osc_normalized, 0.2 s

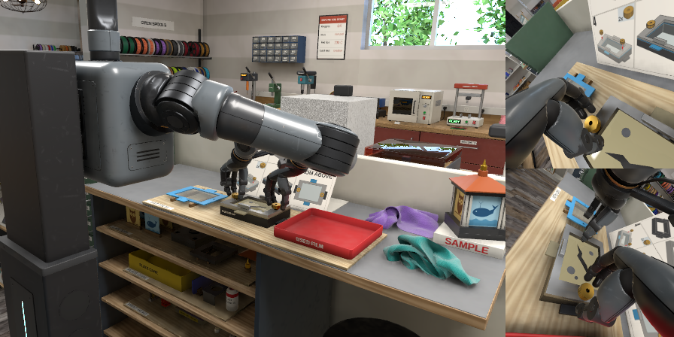R 512 -142 68, -1 2 -100, 30 95 1, 38, tips 17 20 123, 26 75 124, 6 75 124, -13 40 67. L 504 18 68, 0 0 -100, -34 -94 0, 39, tips 17 -19 123, 26 -74 125, 6 -74 124, -13 -40 67. Base. Camera -472 -839 473, 75 61 -24, 63 -77 2

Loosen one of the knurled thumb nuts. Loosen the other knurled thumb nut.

[-0.007, 0.005, 0.004, -0.007, -0.001, 0.007, 0.54, 0.000, 0.055, 0.000, -0.006, -0.058, 0.000, 0.000, -0.054, 0.000, 0.000, 0.000, 0.000, 0.000, 0.000, 0.000, 0.002, -0.014, 0.007, 0.54, -0.001, -0.060, -0.002, -0.006, 0.055, 0.000, 0.000, 0.054, 0.000, 0.000, 0.000, 0.000, 0.000, 0.000, 0.000]
